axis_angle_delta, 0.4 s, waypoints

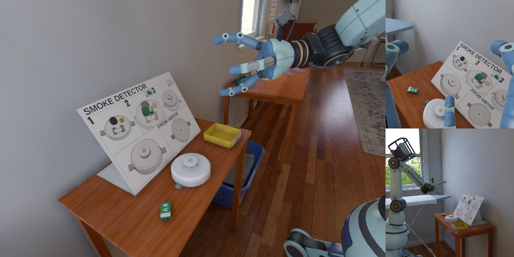R 374 127 364, 64 76 -11, 74 -65 -18, 123, tips 0 -70 147, 60 35 147, -60 35 147. Camera 130 507 474, 59 -62 -51, -75 -67 -5

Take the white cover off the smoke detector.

position: 2.7 0.9 -3.8; rotation: 0.06 0.98 0.21 26.4; gripper: 9.3; thumb: 0.0 1.0 0.0; index: -1.7 -0.9 0.0; middle: 1.7 -0.9 0.0
